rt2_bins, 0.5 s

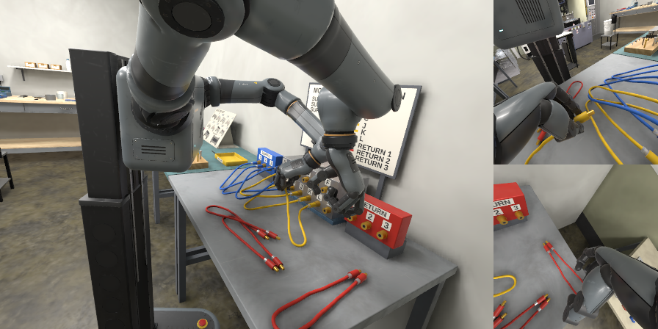R 444 -232 1047, -33 31 -89, 64 -62 -46, 30, tips 17 15 108, 27 78 109, 6 44 75, -13 40 67. L 428 98 953, -3 39 -92, 99 11 2, 8, tips 15 -32 124, 24 -58 125, 6 -55 125, -14 -43 56. Base. Camera 226 -708 1279, 7 95 -30, 100 -5 8

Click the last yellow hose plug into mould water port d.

0 126 126 129 143 145 110 177 128 128 128 128 128 128 128 128 128 128 128 128 132 142 138 132 124 58 255 128 128 128 128 128 128 128 128 128 128 128 128 128 128 128
